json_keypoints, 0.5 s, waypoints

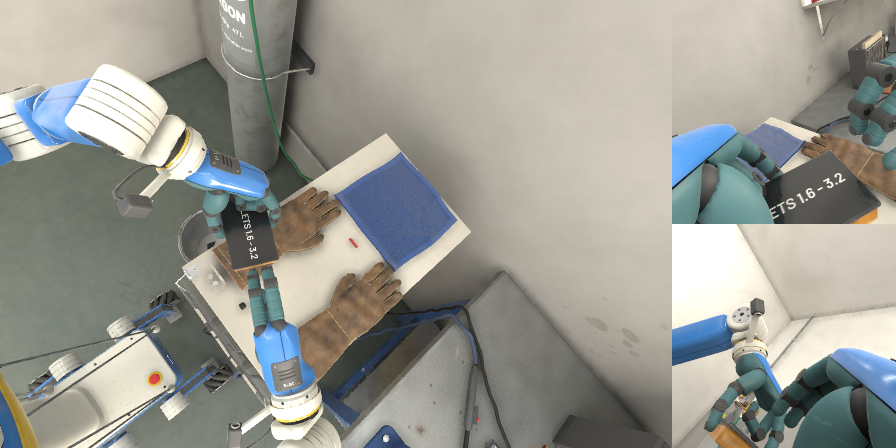R 499 -124 235, 38 82 -42, 17 38 91, 36, tips 15 21 125, 21 72 125, 4 72 125. L 540 -35 216, -14 -35 -92, -91 41 -2, 40, tips 16 -9 124, 15 -84 126, 6 -45 63. Base. Camera 453 -176 728, 36 11 -92, 75 -63 22
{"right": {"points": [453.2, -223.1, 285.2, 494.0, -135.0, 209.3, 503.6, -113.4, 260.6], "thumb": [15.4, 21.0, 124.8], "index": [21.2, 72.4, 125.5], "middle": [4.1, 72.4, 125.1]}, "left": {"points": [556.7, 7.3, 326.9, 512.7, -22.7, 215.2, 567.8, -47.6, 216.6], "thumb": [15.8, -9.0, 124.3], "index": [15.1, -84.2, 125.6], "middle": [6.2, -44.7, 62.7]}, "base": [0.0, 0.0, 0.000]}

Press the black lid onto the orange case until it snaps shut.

{"right": {"points": [476.7, -176.9, 230.7, 524.5, -72.0, 187.0, 527.3, -65.1, 242.9], "thumb": [15.6, 21.0, 124.9], "index": [21.2, 72.7, 125.5], "middle": [4.1, 71.6, 124.4]}, "left": {"points": [556.7, 7.3, 326.9, 519.8, -26.0, 215.4, 560.6, -44.4, 216.4], "thumb": [18.3, -42.5, 117.8], "index": [18.1, -51.8, 118.4], "middle": [6.2, -44.7, 62.6]}, "base": [0.2, 0.2, 0.001]}
